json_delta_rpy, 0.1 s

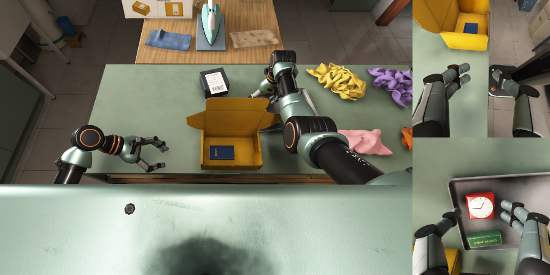R 613 -264 892, 0 0 -100, 18 -98 0, 71, tips 0 -45 145, 12 43 146, -12 44 147. L 315 159 977, 1 -71 -70, -100 -2 0, 40, tips 0 29 146, 12 -28 147, -12 -28 147. Base. Head 0 66. Camera 113 1 1599, 41 0 -91, 0 -100 0

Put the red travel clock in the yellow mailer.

{"right": {"position": {"x": 0.3, "y": -0.4, "z": -6.1}, "grip": 0.52}}
